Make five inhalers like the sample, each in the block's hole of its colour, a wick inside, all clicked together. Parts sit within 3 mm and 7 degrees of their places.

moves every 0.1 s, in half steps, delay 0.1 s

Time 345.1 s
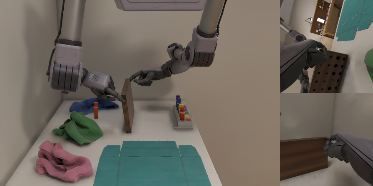C515 R496606667447576462421472555000t532578594i526607622m505540564r489538559l473536554e553554598 L471602608548579539418525551000t533422594i526393622m505460564r489462559l473464555e444559527

R453526487501494514500 L457504509501494522500
R456526487501494512500i499488504 L463504510502496523500i499515503
R459524488i499489504 L465504510502496523500
R463522487502494503500 L468506511501494522500i499513503
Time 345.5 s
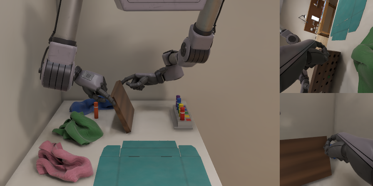C515 R487610667440570462424465555000t532578594i526608622m505540564r489538559l473536554e550551603 L462603608538584539415514551000t533422594i526393622m505460564r489462559l473464555e439559527

R470520490 L473506510500494517500
R477518489 L481506511501494512500i499512503
R485512489502494499500i499489503 L488504511501494509500
R491508487 L494502509i499511503
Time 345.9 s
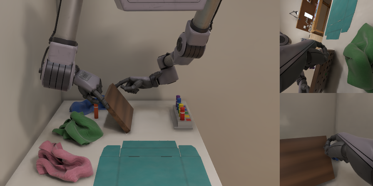C515 R481613667439569462425464555000t532578594i526608622m505540564r489538559l473536554e547547608 L456605608527588539414504551000t533422594i526393622m505460564r489462559l473464555e439559527

R495504489502494499500
Ri499490502 Li499511503
Li499511503
Ri499491502
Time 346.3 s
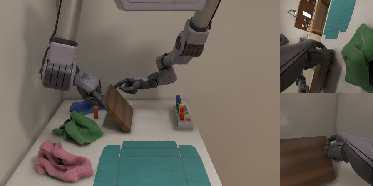C515 R480614667439570462424464555000t532578594i526608622m505540564r489538559l473536554e546547609 L455605608525589539414502551000t533422594i526392622m505460564r489462559l473464555e440559527

Li499510503
hold
Ri499492502
hold
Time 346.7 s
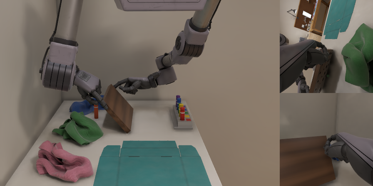C515 R480614667439570462424464555000t532578594i526608622m505540564r489538559l473536554e546547609 L455605608525589539414502551000t533422594i526391622m505460564r489462559l473464555e440559527

hold
hold
Li499510503
hold
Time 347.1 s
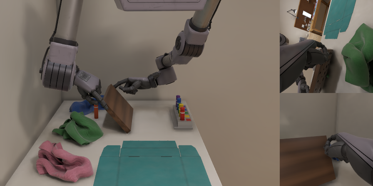C515 R480614667440570462424465555000t532578594i526609621m505540564r489538559l473536554e546547609 L455605608525589539414502551000t533422594i526390622m505460564r489462559l473464555e440559527

R500502490 L501498509502496499500
R505498489 L506496508502496496500
R513494491501494502500i499492503 L511494509502496493500
R520490490 L519490509502496489500
R529484492502496499500i499492503 L527490510501496484500i499511503
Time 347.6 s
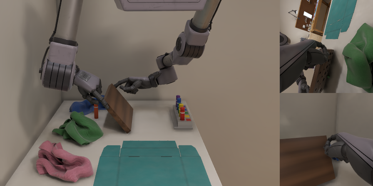C515 R481613666440570462424464555000t532578594i526609621m505540564r489538559l473536554e547548608 L456605608527588539414504551000t533422594i526390621m505460564r489462559l473464555e440559527

R532482489502496496500 L531492509501496482500
R533482491501496494500i499492503 L531492509500496480500
R531484492501494492500 L531494509501496482500
R529486492501494492500 L527496510501494484500
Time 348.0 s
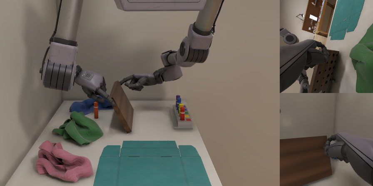C515 R488610666441571462423466555000t532578594i526610621m505540564r489538559l473536554e550552602 L462603608538584539415515551000t533422594i526390621m505460564r489462559l473464555e440559527

R521488492502494493500i499492503 L523496508502494489500
R514492492501496494500 L516496508501496492500
Ri499492503
R501500492i499493502
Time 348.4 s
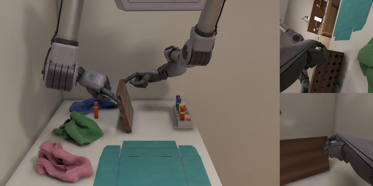C515 R493607666445575462422471555000t532578594i527611621m505540564r489538559l473536554e551554599 L467602608544581539416521551000t533422594i526390621m505460564r489462559l473464555e441559527

R499502491501494502500
hold
Ri499490503
B500498500
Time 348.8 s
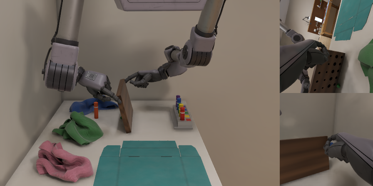C515 R493607666446575462421471555000t532578594i527612621m505540564r489538559l473536554e552554599 L467602609545580539417522551000t533422594i526390621m505460564r489462559l473464555e441559527

Ri499489503 B498488500
Li499512504 B495472500
B493459500
Ri499489503 B492456500
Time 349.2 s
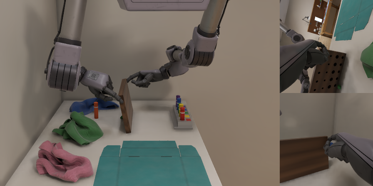C515 R497607666445574462422471555000t532578594i527611621m505540564r489538559l473536554e556554599 L471602609545580539417522551000t533422594i527389621m505460564r489462559l473464555e446559527

R500504493 B494463500
B497480500
Ri499489503
hold
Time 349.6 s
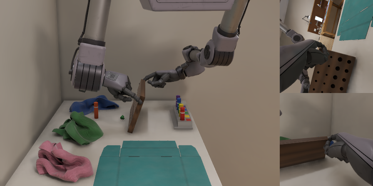C515 R514607667446575462421471555000t532578594i526610621m505540564r489538559l473536554e572554599 L488602609545580539417522551000t533422594i526390621m505460564r489462559l473464555e461559527

Ri499489504 Li499513503
Ri499488504
Ri499489504
hold
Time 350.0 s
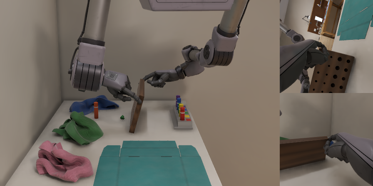C515 R512607667445574462422471555000t532578594i526610621m505540564r489538559l473536554e571553599 L487602609545580539417522551000t533422594i526390621m505460564r489462559l473464555e461559527

hold
R509502491502496496500 L509502509
R521502492501496492500 L520504510i499513504
R534504492501496487500i499490503 L533508508
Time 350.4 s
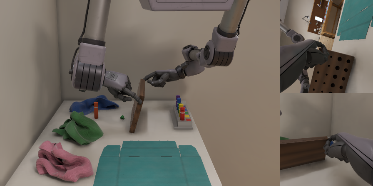C515 R513607667446575462421471555000t532578594i526610622m505540564r489538559l473536554e571554599 L488602609545580539417522551000t533422594i526390621m505460564r489462559l473464555e462559528

R541506492500494483500 L541512509
R543510491500494480500 L543518508
R544514493500494480500 L544522510
R543518491500494480500 L543526508500496503500
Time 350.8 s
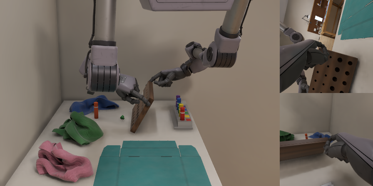C515 R521607667454580462419480555000t532578594i526610622m505540564r489538559l473536554e574555597 L495605609545580539417522551000t533422594i527389621m505460564r489462559l473464555e472561529

R540522491499494478500i499490502 L540528508
R535524490501496477500 L535532507
R526524491500496480500 L527532507501494504500i499514505
R511526492501494482500 L514530509
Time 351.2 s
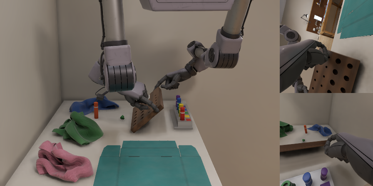C515 R531612667468587462417493555000t532578594i526609621m505540564r489538559l473536554e575555596 L504611609544581539417521551000t533422594i527389621m505460564r489462559l473464555e484561531

R502528493500494483500 L504532509501496504500i499515505
R496530491500494483500i499492503 L497534510502496506500
R496532491498494484500 L499536508500496507500i499515504
R497534490499494486500i499491503 L499536508
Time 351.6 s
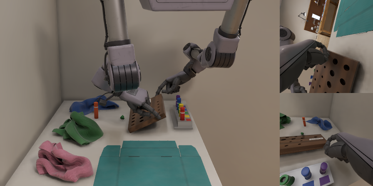C515 R532617667478590462416503555000t532578594i526610621m505540564r489538559l473536554e572555596 L505618609541582539416518551000t533422594i527389621m505460564r489462559l473464555e487560532

R497532492501494487500 L500534510502496506500
R494530492499494488500 L497530510502496506500
R497530492500494490500 L500528510500496507500
R499528491500494493500 L500524510500496507500i499513503
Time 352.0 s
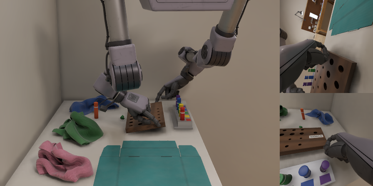C515 R532623667487591462417511555000t532578594i526610621m505540564r489538559l473536554e569554598 L505625609539584539415515551000t533422594i526390622m505460564r489462559l473464555e488561534

R497524490499494496500 L500520510500496507500
R496518491499494496500 L500514510502494506500
R496514491 L498510511i499511503
R499512491 L500508510502496503500
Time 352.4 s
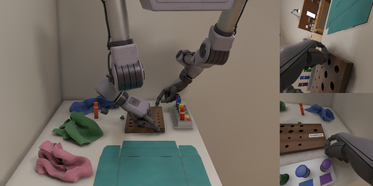C515 R532627667491592462417514555000t532578594i526610621m505540564r489538559l473536554e568553599 L505629609535585539415511551000t533422594i526391622m505460564r489462559l473464555e490560535

R500510490 L500506510
Lt500501502
hold
Li499511503
Lt501502503
hold
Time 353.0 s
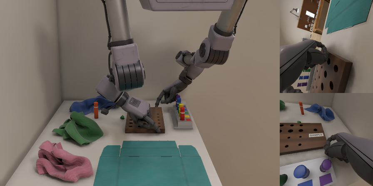C515 R532628667490592463417513554000t532578594i526610621m505540564r489538559l473536554e567552600 L505630609534586539415511551000t532421593i526390621m505460564r489462559l473464555e491560535

Lt501503503
R500506490
R499506496 L500502500t501503503
R500504503 L500498493
R499498508 L499494488t501503503
R498490511 L498486487500496500500
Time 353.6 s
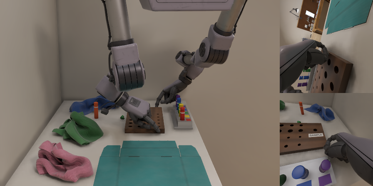C515 R532628668490592462417514554000t532578594i526607622m505540564r489538559l473536554e567552601 L505630608534586539414510551000t533422595i526393622m505460564r489462559l473464555e491560534

R495472514500498503500 L493468488500496497500
R492454513500500507500i500498501 L491452491500498493500t499499499i500505501
R491438509500500510500i501507498 L485438496499500488500t499498498i501496499
R491428504499500513500i501509497 L481426501499500486500i501491498
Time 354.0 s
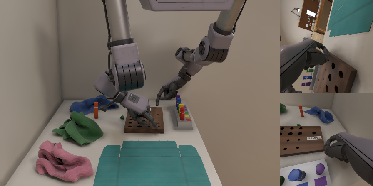C515 R531623670489592462416512553000t532578594i525601624m505540564r489538559l473536554e567551603 L504624606535585540414512549000t533424596i525402624m505460564r489462559l473464555e490560530

R491428501499500513500 L480422507501500487500i501490497
R491432501498500511500 L480424510501500487500i501493498
R494448499499498508500i500501500 L483440510500500490500
R493464500500498507500 L486458505500500493500
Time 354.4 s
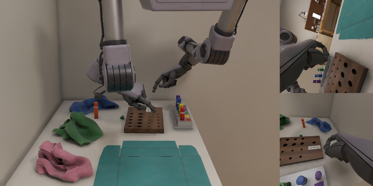C515 R529609671482590462416505553000t532578594i526609621m505540564r489538559l473536554e568553600 L500608607542581540415519549000t532422595i526391622m505460564r489462559l473464555e482560527

R497482500 L494478502
hold
hold
hold
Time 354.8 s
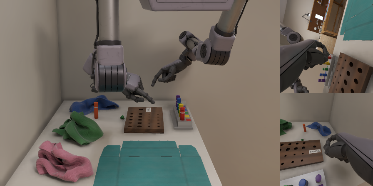C515 R528604671479590462415503552000t532578594i526610622m505540564r489538559l473536554e568553599 L499602608544580540416522549000t532422595i526390621m505460564r489462559l473464555e478560527

hold
Lt500506508i500501501m500500501
Lt497527524i499503502m500499503r500500501
Lt490564531i500505503m500498507r500499504l500499502
Lt487572520m500499507r500499505l500499503
Lt486559504i500503501m500499506r500499504l500499504
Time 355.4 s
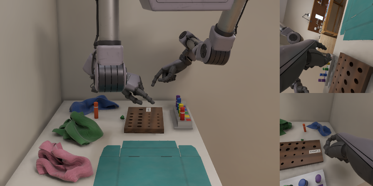C515 R528604671479590462415503552000t532578594i526610622m505540564r489538559l473536554e568553599 L499602608544580540416522549010t529451620i526392623m505459567r489462560l473464555e477560527

Lm500498504r500498504l500499503
Lt495515496
hold
hold
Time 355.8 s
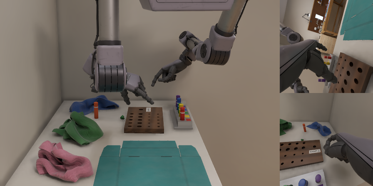C515 R528604671479590462415503552000t532578594i526610622m505540564r489538559l473536554e568553599 L499602608544580540416522549066t516508624i526395624m505457574r489460565l473463559e477560527

B499498499
Lt500501500 B497490496
R502500499 B494478493
B491465489
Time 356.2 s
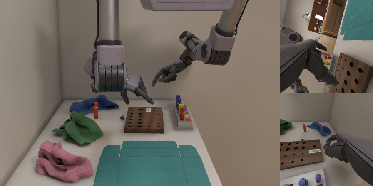C515 R529604671479590462415502553000t532578594i526610622m505540564r489538559l473536554e570553599 L499602608544580540416522549071t515512623i526395624m505456574r489460566l473462559e479560527

B488454485
B485445482
B483439480
B482435478
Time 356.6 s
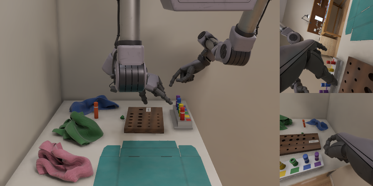C515 R552604669477590463417503556000t532578594i526610622m505540564r489538559l473536554e590553596 L520602608546580538418522552072t515513623i526395624m505456574r489460566l473462559e496560527

B482434478
B482435478
B483439480
B485445481
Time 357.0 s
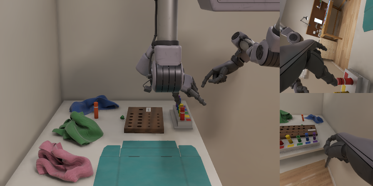C515 R589604665475590464421503561000t532578594i526610622m505540564r489538559l473536554e621553589 L553602605548580535421522558072t515512623i526395624m505456574r489460566l473462559e523560527

B487451484
B490460487
B493471491
B496484494
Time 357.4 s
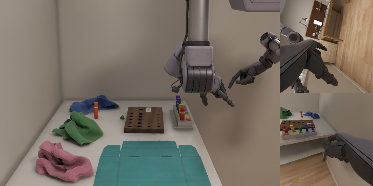C515 R616604660473590465424503565000t532578594i526610622m505540564r489538559l473536554e644553583 L577602602550580533424522561072t515512623i526395624m505456574r489460566l473462559e543560525

hold
hold
hold
hold
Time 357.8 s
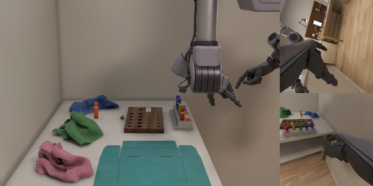C515 R621604659473590466425502566000t532578594i526610622m505540564r489538559l473536554e649553582 L581602602550580533425522562072t515512623i526395624m505456574r489460566l473462559e547560525

hold
hold
hold
hold
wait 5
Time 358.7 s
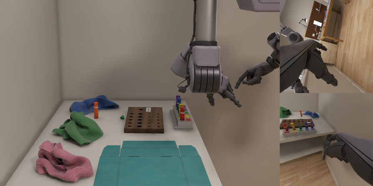C515 R621604659473590466425503566000t532578594i526610622m505540564r489538559l473536554e649553582 L581602602550580533425522562072t515512623i526395624m505456574r489460566l473462559e547560525

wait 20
R482488504504500513500 L475498509496486499500t500492502i499508502
R462474510509502525500 L448496516491472497500t500488502i499511502
R436464516513502541500 L417496525486458497500t500487501i499512501
R424460518516502549500 L404498529483448494500t500488500i499511500
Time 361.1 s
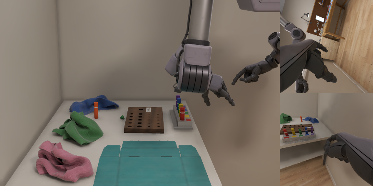C515 R615600661462587469425491566000t532578594i526610622m505540564r489538559l473536554e649553582 L574602604547581535418525551058t515503625i525404626m505456574r489460566l473462559e539559524

R420460519519504555500 L397500533482444493500t500490500i499510500
R420464519517504556500 L394500533482442493500t500490500i499510500
R431474516514504548500 L393500535482442496500t500490500i499510500
R449482515510504535500 L394500536483442494500t500490500i499510500
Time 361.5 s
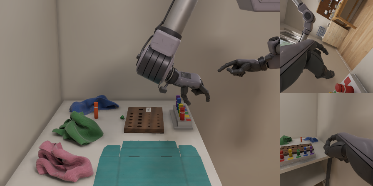C515 R598592665432570480436457564000t532578594i526610622m505540564r489538559l473536554e649553582 L553602611535585540406533512038t515490625i524418626m505456574r489460566l473462559e511550520

R473492507506502520500 L394502536483442494500t500491500i499510500
R492498503 L393502535483442494500t500493500i499506500
L396502535482442496500t500493500i499506500
R500500500 L394502536482442496500t500499499i499507499r500500499
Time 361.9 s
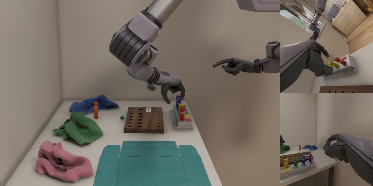C515 R593590666424563483443447563000t532578594i526610622m505540564r489538559l473536554e649552584 L531602618522589540411535470022t515479625i523429626m505456574r489460566l473462559e492537520

L393502538482442496500i500503500r500501500
L393502538482442496500t500498500
L393502538482442496500t500497500i500502499
L394502536482442496500t500492499i499507498m500500498r500499498l500500498
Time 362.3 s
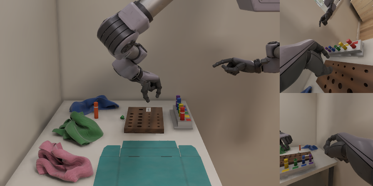C515 R592590666424563483443447563000t532578594i526610622m505540564r489538559l473536554e649552584 L509603626510594533432531433017t515477624i522433626m505456574r489461566l473462559e484529522

L393502538482442496500t500499500i500499500m500501500r500499500l500500501
L391502539482440496500m500500501l500500501
L391504539482440496500t500502501m500500501r500500501
L391504539483442497500
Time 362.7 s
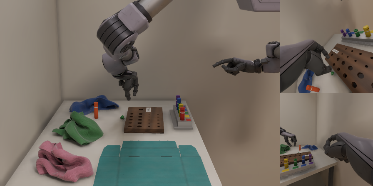C515 R592590666424563483443447563000t532578594i526610622m505540564r489538559l473536554e649552584 L487603633503597523466522409014t515474624i522433626m505457574r489460566l473462560e483530525

L391504539483442497500
L391504539480442497500
L394504539480444497500
L404504535483448497500
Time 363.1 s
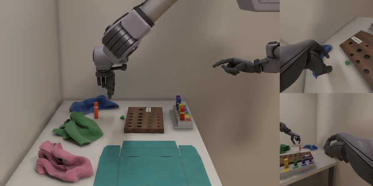C515 R592590666424563483443447563000t532578594i526610622m505540564r489538559l473536554e649552584 L465604640500600510505510401015t515475625i522433626m505457574r489460566l473462560e486534535

L420506527487456499500
L439508522489466500500
L466512512
L487512504497492500500
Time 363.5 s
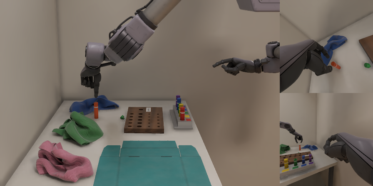C515 R592590666424563483443447563000t532578594i526610622m505540564r489538559l473536554e649552584 L450605645500600501532501405015t515475625i522433626m505457574r489460566l473462560e489538548

L500512497499498501500
hold
hold
hold
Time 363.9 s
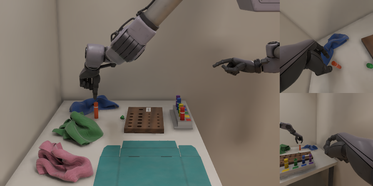C515 R592590666424563483443447563000t532578594i526610622m505540564r489538559l473536554e649552584 L449606645500600500533500406015t515475625i522433626m505457574r489460566l473462560e491539551

L500500500
hold
L503508503
L506524506
L509534506501500499500
L506536503
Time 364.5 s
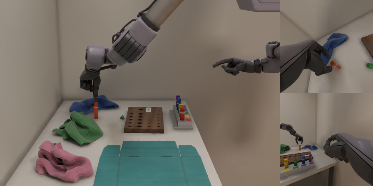C515 R592590666424563483443447563000t532578594i526610622m505540564r489538559l473536554e649552584 L450610646500600500533500406015t515475625i522433626m505457574r489460566l473462560e492540552

L500528500t500495500i500504500
L500520500t500494500i500505500
L500512500t500494500i500505500
L500506500t500495500i500505500
